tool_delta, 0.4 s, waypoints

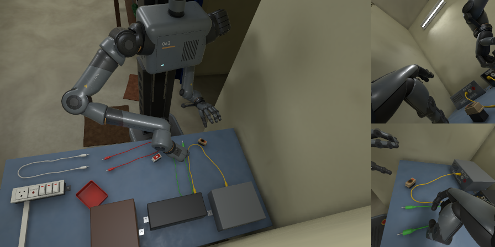R 104 980 459, -8 93 35, 92 20 -33, 11, tips 17 28 108, 26 66 109, 6 44 75, -13 40 66. L 275 950 629, 39 35 -85, -14 94 32, 96, tips 17 13 122, 29 -106 123, 6 -107 125, -18 -107 121. Base. Camera 1049, 13 83 54, 99 -15 0

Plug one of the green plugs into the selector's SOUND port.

R490493532503499466501t500500500i500500500m500500500r500500500 L500500500i500500500m500500500 B500500500
